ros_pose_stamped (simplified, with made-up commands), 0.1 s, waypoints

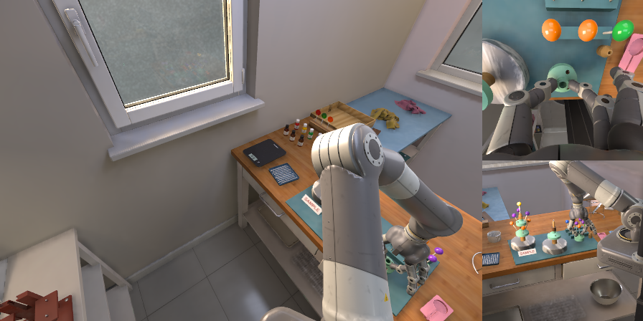R 488 -182 90, -3 -4 -100, -59 -80 5, 18, tips 0 -21 176, 30 95 176, 0 20 178, -30 95 176. Base. Camera 16 188 871, 66 28 -70, 39 -92 0
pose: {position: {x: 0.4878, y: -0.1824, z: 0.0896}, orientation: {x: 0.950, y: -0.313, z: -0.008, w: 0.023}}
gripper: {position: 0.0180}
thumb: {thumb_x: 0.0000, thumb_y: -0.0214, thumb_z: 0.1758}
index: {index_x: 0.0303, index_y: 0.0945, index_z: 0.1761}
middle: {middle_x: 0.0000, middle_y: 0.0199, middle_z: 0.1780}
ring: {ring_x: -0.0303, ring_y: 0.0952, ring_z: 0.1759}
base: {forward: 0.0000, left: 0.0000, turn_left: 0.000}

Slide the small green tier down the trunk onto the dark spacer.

pose: {position: {x: 0.4950, y: -0.1707, z: 0.1095}, orientation: {x: 0.950, y: -0.313, z: -0.006, w: 0.023}}
gripper: {position: 0.0034}
thumb: {thumb_x: 0.0000, thumb_y: -0.0127, thumb_z: 0.1726}
index: {index_x: 0.0303, index_y: 0.0953, index_z: 0.1754}
middle: {middle_x: 0.0000, middle_y: 0.0065, middle_z: 0.1733}
ring: {ring_x: -0.0303, ring_y: 0.0950, ring_z: 0.1756}
